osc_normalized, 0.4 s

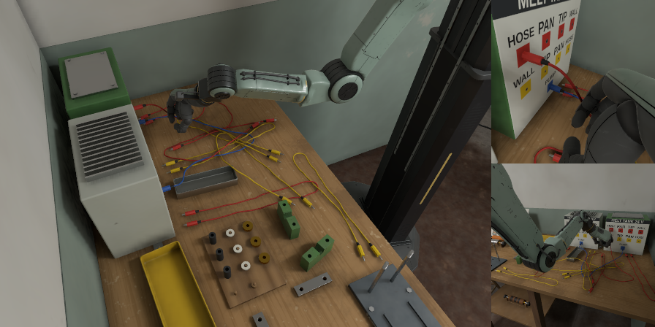R 742 -26 97, 39 13 -91, 33 -94 0, 6, tips 22 38 129, 24 75 131, 8 52 90, -13 49 79. Base. Camera 647 813 827, -10 -66 -74, -99 15 -1

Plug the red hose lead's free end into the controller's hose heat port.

[0.014, 0.005, -0.404, -0.002, 0.005, -0.022, 0.89, 0.000, 0.000, 0.000, 0.000, 0.000, 0.000, 0.000, 0.000, 0.000, 0.000, 0.000, 0.000, 0.000, 0.000, 0.000]
